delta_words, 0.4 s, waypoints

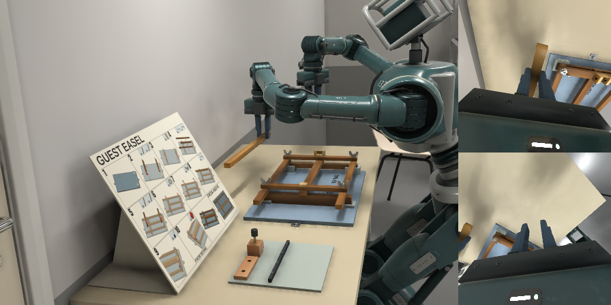R 278 348 1901, 0 100 1, 85 0 53, 24. L 89 413 1759, -1 100 1, 93 1 -36, 17. Base. Camera 1323, -2 26 97, 100 6 0

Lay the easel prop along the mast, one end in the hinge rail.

R right 0 L right 107 up 3 near 52 ccw 3 tipright 1 close 17 B500500500
